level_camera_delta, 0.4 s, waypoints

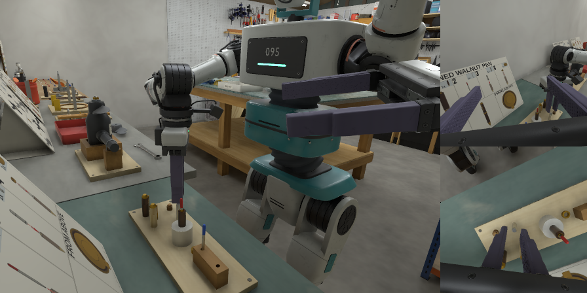R -87 307 562, 0 100 0, 6 0 -100, 26. L 96 56 346, -97 18 18, 16 -14 98, 128. Base. Camera 385, 1 32 95, 100 -4 0

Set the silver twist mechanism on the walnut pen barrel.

R501534499 L500500500 B500500500
